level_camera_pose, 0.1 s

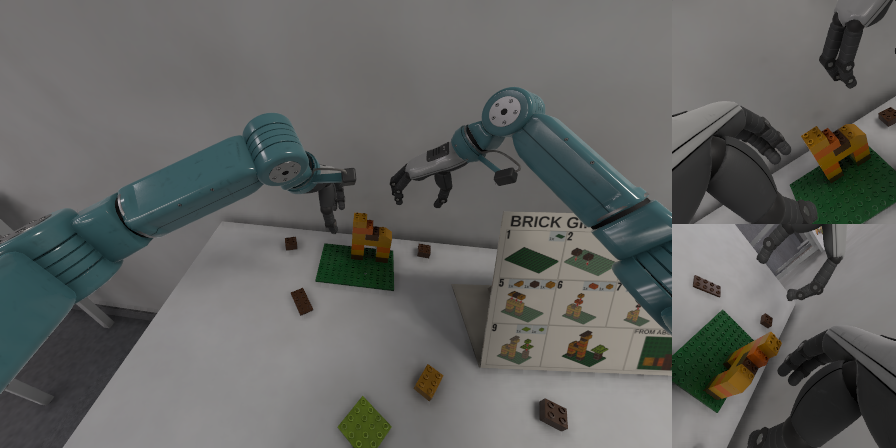R 176 343 457, 7 98 18, -97 3 26, 63, tips 15 8 124, 21 86 126, 4 86 126. L 0 342 407, 24 97 -3, -15 0 -99, 54, tips 15 -12 124, 21 -82 125, 4 -82 125. Base. Head 2 42. Camera 548, 0 67 74, 100 0 0
R544586364507598518403503526063t500500500i500500500m500500500 L500585352524597497485500401054t500500500i500500500m500500500 B500500500 E500500

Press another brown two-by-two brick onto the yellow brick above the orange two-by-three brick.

R544586363510599507408507538062 L496592348520598497496498400050t500499500i500501500m500502500
